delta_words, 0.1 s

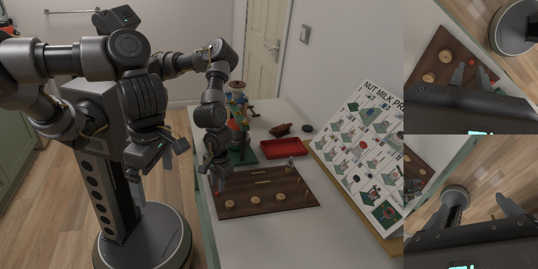R -111 424 438, 0 100 0, -37 0 -93, 110. L 44 707 708, 0 100 0, -62 0 78, 30. Base. Camera 768, -1 56 83, 100 2 0

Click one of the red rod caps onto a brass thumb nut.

R right 0 L down 27 away 1 B500500500
